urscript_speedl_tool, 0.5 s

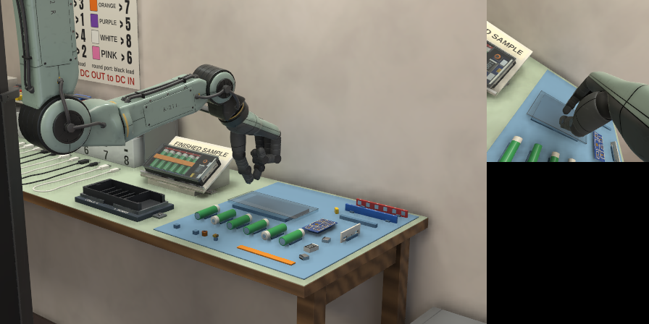R 21 507 1661, 4 100 6, 71 -7 70, 0, tips 20 43 147, 22 67 149, 8 52 88, -13 48 79. Camera 596, 0 28 96, 100 0 0

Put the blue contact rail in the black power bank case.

speedl(in_tool([-0.233, 0.175, 0.015, -0.07, 0.02, 0.09]), a=5)
rq_move(248)
set_thumb([-0.001, 0.003, 0.000])
set_index([0.001, 0.000, 0.000])
set_middle([0.000, 0.000, -0.001])
set_ring([0.000, 0.000, 0.000])
